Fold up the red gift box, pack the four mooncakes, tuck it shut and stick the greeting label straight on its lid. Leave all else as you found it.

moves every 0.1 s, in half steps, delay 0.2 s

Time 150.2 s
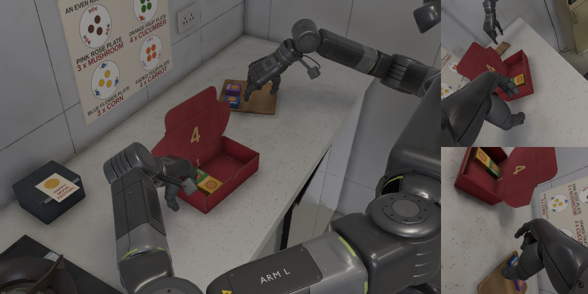C538 R528660523493592539405506468046t515505624i515588625m507544574r490540566l479539559e626639513 L478661417506599512457514411039t515481624i524426625m506426625r490460566l479461560e484618317

R466504600518534507500
R466504602518536507500
R466504602516536507500
R466510600516534505500
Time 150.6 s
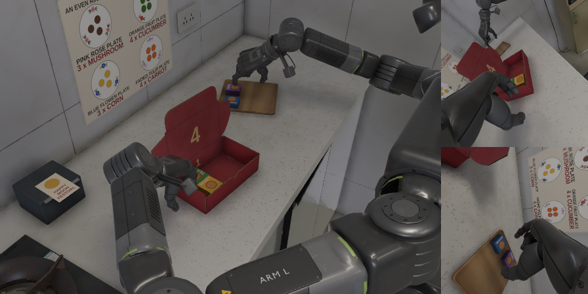C538 R521661548503586551400505497046t515505624i515588625m507544574r490540566l479539559e616639512 L478661417506599512457514411039t515481624i524426625m506426625r490460566l479461560e484618317

R466524598516530505500
R469546588512522505500
R476572573
R485568547504502500500
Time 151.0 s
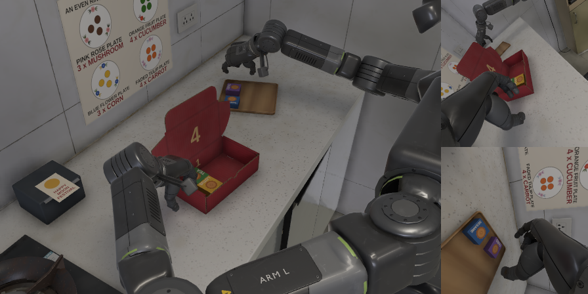C538 R514666568512582556402501519046t515505624i515588625m507544574r490540566l479539559e603639510 L478661417506599512457514411039t515481624i524426625m506426625r490460566l479461560e484618317

R495536520
R498508502502500502500
R500498496
hold
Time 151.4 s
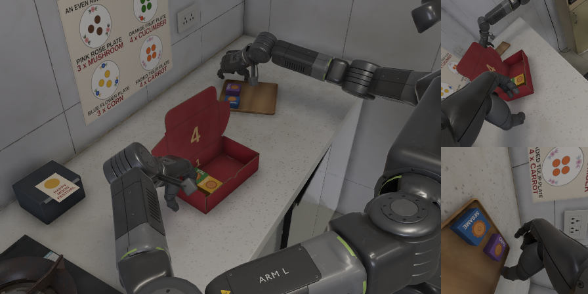C538 R512675575512581558402500520046t515505624i515588625m507544574r490540566l479539559e599640508 L478661417506599512457514411039t515481624i524426625m506426625r490460566l479461560e484618317

hold
hold
R500498498
R498498496
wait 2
